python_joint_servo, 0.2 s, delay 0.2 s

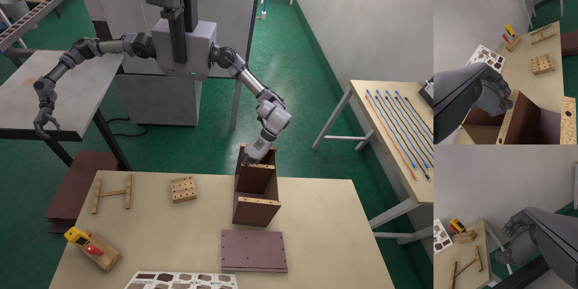R joints -11 82 77 152 -34 -8, 501 -577 986, 41 77 -50, 88 -47 0, 42, tips 15 18 125, 23 76 126, 5 76 125, -13 76 122, -34 76 109. L joints 29 55 110 77 -93 -14, 504 416 1075, 0 0 -100, -78 63 0, 13, tips 15 -34 124, 22 -62 125, 5 -62 125, -12 -42 59, -28 -39 53. Torso joints 431. Base. Camera 1047 360 1855, -60 -10 -79, -20 98 3
right.servo_j([-0.201, 1.426, 1.335, 2.661, -0.600, -0.142])
right.gripper.move(0.042)
right.move_thumb(0.015, 0.018, 0.125)
right.move_index(0.023, 0.076, 0.126)
right.move_middle(0.005, 0.076, 0.125)
right.move_ring(-0.013, 0.076, 0.122)
right.move_little(-0.034, 0.076, 0.109)
left.servo_j([0.505, 0.951, 1.926, 1.346, -1.629, -0.241])
left.gripper.move(0.013)
left.move_thumb(0.015, -0.034, 0.124)
left.move_index(0.022, -0.062, 0.125)
left.move_middle(0.005, -0.062, 0.125)
left.move_ring(-0.012, -0.042, 0.059)
left.move_little(-0.028, -0.039, 0.053)
torso.move(0.431)
base.move(0.000, 0.000, 0.000)

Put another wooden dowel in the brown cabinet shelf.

right.servo_j([-0.204, 1.428, 1.336, 2.666, -0.599, -0.146])
right.move_thumb(0.015, 0.018, 0.124)
right.move_middle(0.005, 0.075, 0.125)
right.move_ring(-0.014, 0.076, 0.122)
right.move_little(-0.035, 0.076, 0.109)
left.servo_j([0.576, 0.851, 1.891, 1.270, -1.715, -0.255])
left.gripper.move(0.016)
left.move_thumb(0.015, -0.032, 0.124)
left.move_index(0.022, -0.063, 0.126)
left.move_middle(0.005, -0.063, 0.125)
left.move_ring(-0.012, -0.041, 0.065)
left.move_little(-0.027, -0.038, 0.059)
